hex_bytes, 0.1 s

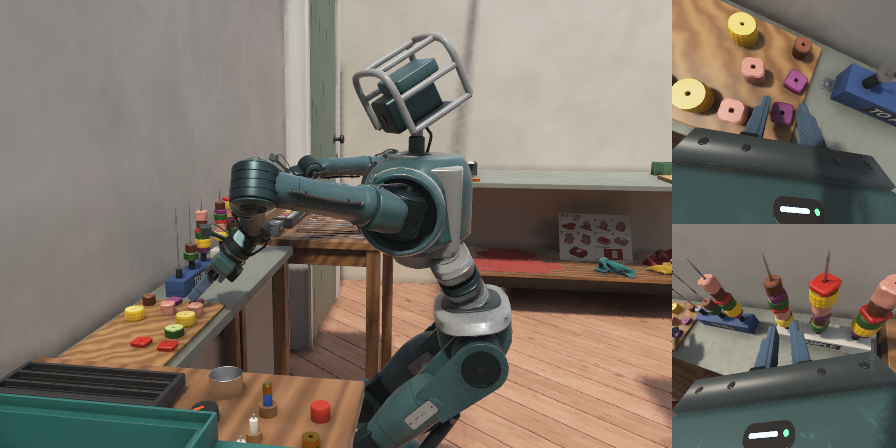R -255 314 1769, -84 50 -21, -24 1 97, 16. L -325 441 1323, -68 73 -2, -3 0 100, 37. Base. Camera 1264, 0 21 98, 100 0 0

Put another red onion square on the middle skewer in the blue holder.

800800800800800800D9F7D87FF82A800800800A96800800800
